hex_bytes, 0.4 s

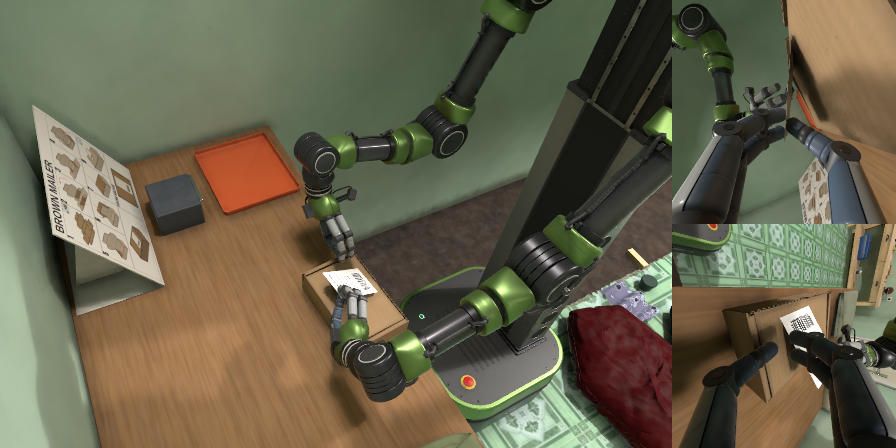R 58 921 707, 40 66 -63, 35 -75 -56, 12, tips 0 -15 145, 12 14 147, -12 14 147. L 62 905 585, -7 14 99, -49 86 -15, 0, tips 0 10 144, 12 -5 145, -12 -4 146. Base. Camera 1019, 4 76 65, 100 -5 0

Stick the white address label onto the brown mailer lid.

8027A584A800800800E7C800800800800800800800800800800800800800800800FFF800800800800800800800800800800800800
